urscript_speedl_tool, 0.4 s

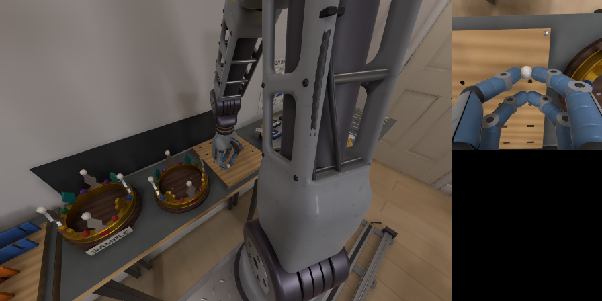R -2 430 432, 0 100 0, -79 0 -61, 11, tips 18 -13 146, 18 13 147, -18 6 146, -18 -5 147. Camera 487, 0 65 76, 100 0 0

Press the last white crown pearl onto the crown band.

speedl(in_tool([-0.125, 0.152, -0.166, 0.00, 0.00, 0.00]), a=5)
rq_move(255)
set_thumb([0.000, 0.000, 0.000])
set_index([0.000, 0.000, 0.000])
set_middle([0.000, 0.000, 0.000])
set_ring([0.000, 0.000, 0.000])
